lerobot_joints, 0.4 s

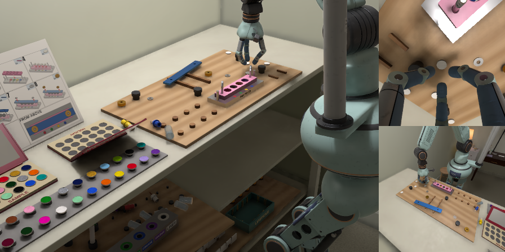R joints 22 31 110 6 32 -45, 417 -181 67, 0 0 -100, 95 30 0, 25, tips 0 -21 147, 18 11 146, -18 10 146. Torso joints 277. Base. Camera -527 1275 779, 56 -66 -50, -77 -64 -1
{"j1.pos": 22.5, "j2.pos": 31.4, "j3.pos": 109.5, "j4.pos": 5.9, "j5.pos": 32.2, "j6.pos": -45.0, "grip.pos": 18, "thumb_x.pos": 0.0, "thumb_y.pos": -20.9, "thumb_z.pos": 146.6, "index_x.pos": 17.6, "index_y.pos": 10.6, "index_z.pos": 145.8, "middle_x.pos": -17.6, "middle_y.pos": 10.1, "middle_z.pos": 146.0, "t1.pos": 277.4, "forward.pos": 0.0, "left.pos": 0.0, "turn_left.pos": 0.0}

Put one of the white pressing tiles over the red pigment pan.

{"j1.pos": 22.4, "j2.pos": 33.0, "j3.pos": 109.4, "j4.pos": 6.0, "j5.pos": 30.6, "j6.pos": -45.0, "grip.pos": 19, "thumb_x.pos": 0.0, "thumb_y.pos": -21.2, "thumb_z.pos": 146.4, "index_x.pos": 18.3, "index_y.pos": 11.1, "index_z.pos": 146.1, "middle_x.pos": -18.4, "middle_y.pos": 10.7, "middle_z.pos": 146.2, "t1.pos": 277.4, "forward.pos": 0.0, "left.pos": 0.0, "turn_left.pos": 0.0}
